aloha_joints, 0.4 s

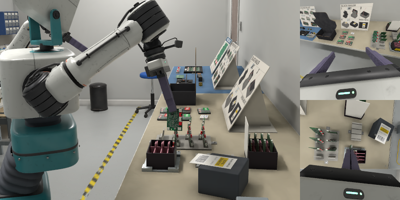R joints 125 12 -107 96 -72 90 105, 452 -65 169, 22 -24 -94, -49 -87 11, 1. L joints 111 121 -41 140 -61 91 24, 264 387 316, 79 -5 -61, -6 -100 0, 128. Torso joints 311. Base. Camera 16 -1184 474, 30 93 -22, 95 -31 -2
[1.940, 2.117, -0.710, 2.440, -1.061, 1.582, 0.416, 1.00, 2.183, 0.205, -1.866, 1.671, -1.259, 1.576, 1.839, 0.01, 0.311, 0.000, 0.000, 0.000]

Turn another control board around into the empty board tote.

[1.940, 2.116, -0.709, 2.440, -1.060, 1.582, 0.416, 1.00, 2.190, 0.199, -1.946, 1.562, -1.126, 1.664, 2.283, 0.00, 0.311, 0.000, 0.000, 0.000]
